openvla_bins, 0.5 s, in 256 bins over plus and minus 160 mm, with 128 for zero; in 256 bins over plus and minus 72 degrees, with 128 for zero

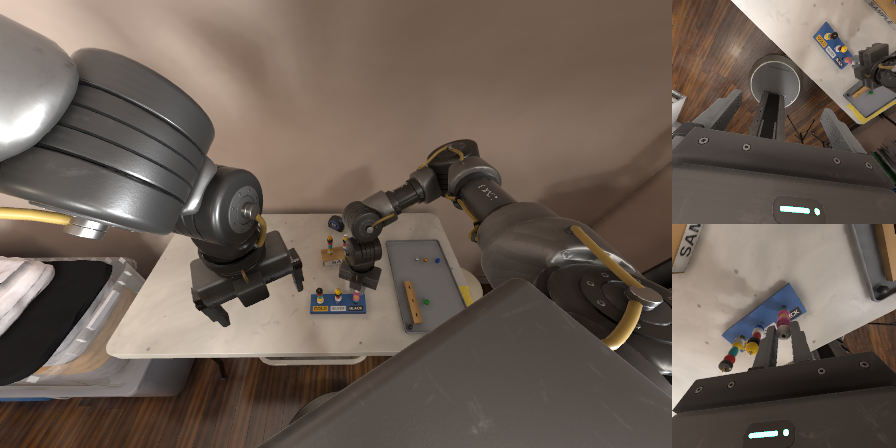R 67 204 714, 0 68 73, 93 27 -25, 19. L -117 121 365, 0 68 73, 88 -35 32, 110. Base. Camera 780, 0 -68 -73

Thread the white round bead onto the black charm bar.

128 132 132 128 128 128 1 128 128 128 128 128 128 255 128 128 128
